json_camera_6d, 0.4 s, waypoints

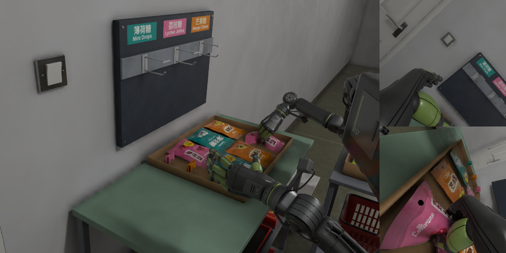R 341 64 1555, -42 71 57, -51 33 -80, 14, tips 14 25 124, 15 64 125, 6 43 70, -10 40 63, -21 40 57. L 113 74 842, -14 -44 89, 98 9 19, 96, tips 15 12 123, 21 -106 124, 4 -106 125, -13 -107 122, -28 -104 102. Base. Camera 699, 6 -91 -41
{"right": {"position": [0.341, 0.064, 1.555], "rotation": [0.752, 0.622, -0.219, -0.506, 0.333, -0.795], "gripper": 0.014, "thumb": [0.014, 0.025, 0.124], "index": [0.015, 0.064, 0.125], "middle": [0.006, 0.043, 0.070], "ring": [-0.010, 0.040, 0.063], "little": [-0.021, 0.040, 0.057]}, "left": {"position": [0.113, 0.074, 0.842], "rotation": [0.165, -0.895, -0.414, 0.977, 0.090, 0.194], "gripper": 0.096, "thumb": [0.015, 0.012, 0.123], "index": [0.021, -0.106, 0.124], "middle": [0.004, -0.106, 0.125], "ring": [-0.013, -0.107, 0.122], "little": [-0.028, -0.104, 0.102]}, "base": [0.000, 0.000, 0.000]}

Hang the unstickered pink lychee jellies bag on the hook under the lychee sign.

{"right": {"position": [0.342, 0.041, 1.544], "rotation": [0.756, 0.616, -0.222, -0.506, 0.335, -0.794], "gripper": 0.014, "thumb": [0.015, 0.026, 0.124], "index": [0.015, 0.064, 0.125], "middle": [0.006, 0.043, 0.072], "ring": [-0.010, 0.041, 0.064], "little": [-0.021, 0.040, 0.058]}, "left": {"position": [0.112, 0.073, 0.842], "rotation": [0.165, -0.895, -0.415, 0.977, 0.090, 0.194], "gripper": 0.096, "thumb": [0.015, 0.012, 0.123], "index": [0.021, -0.106, 0.124], "middle": [0.004, -0.106, 0.125], "ring": [-0.013, -0.107, 0.122], "little": [-0.028, -0.104, 0.102]}, "base": [-0.001, 0.000, 0.000]}
